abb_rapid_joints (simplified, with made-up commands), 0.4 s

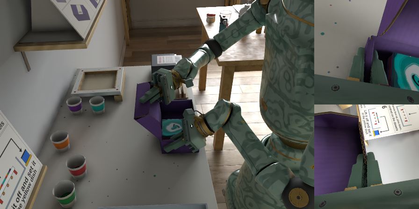R joints 51 20 -63 101 4 -28 -29, 572 76 948, 68 73 -9, 13 0 99, 4. L joints 35 39 -60 125 20 -95 98, 500 160 832, 81 1 -59, 1 -100 0, 9. Torso joints 272. Base. Camera 509 770 1456, 3 -80 -60, -100 0 -4
T_ROB_R: MoveAbsJ [51.0,20.3,-63.1,101.1,4.3,-28.2,-29.5], v10, fine, tool0;
T_ROB_R: g_MoveTo 4.3;
T_ROB_L: MoveAbsJ [35.3,38.8,-59.6,125.5,20.5,-95.4,97.6], v10, fine, tool0;
T_ROB_L: g_MoveTo 9.2;
Set_torso [271.6];
Set_base [0.0,0.0,0.0];

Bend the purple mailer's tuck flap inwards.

T_ROB_R: MoveAbsJ [46.4,22.3,-62.1,115.5,7.6,-42.2,-26.7], v150, fine, tool0;
T_ROB_R: g_MoveTo 4.2;
T_ROB_L: MoveAbsJ [35.2,38.9,-60.0,125.3,19.5,-94.9,97.7], v10, fine, tool0;
T_ROB_L: g_MoveTo 7.2;
Set_base [-0.1,0.0,0.0];
